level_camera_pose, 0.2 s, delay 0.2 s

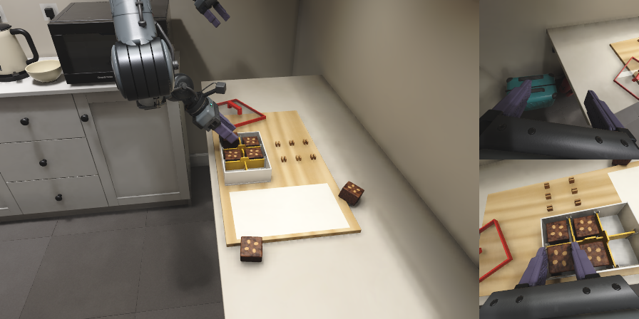R -27 545 848, 67 74 8, 13 0 -99, 43. L -78 405 1525, 68 68 -26, -36 0 -93, 94. Base. Camera 626, 0 61 80, 100 0 0
R493636462567574508513500401043 L480601631568568474464500407094 B500500500

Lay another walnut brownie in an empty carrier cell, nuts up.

R493637462567574508513500401052
